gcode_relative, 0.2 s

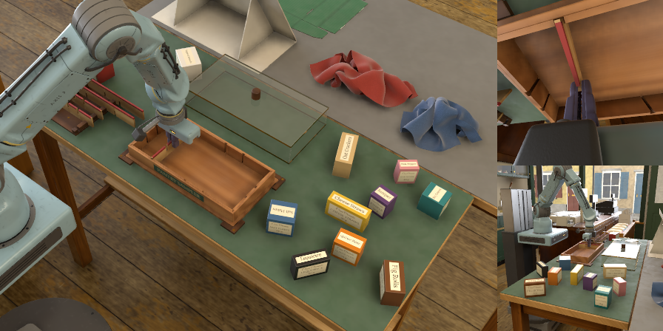R 490 -133 41, 0 0 -100, -1 -100 0, 3. Base. Camera -273 -897 1219, 53 37 -76, 60 -80 3

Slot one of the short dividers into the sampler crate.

G91 G1 X0.1 Y-0.1 Z-5.1 A0.0 B0.0 C0.0 S0.0
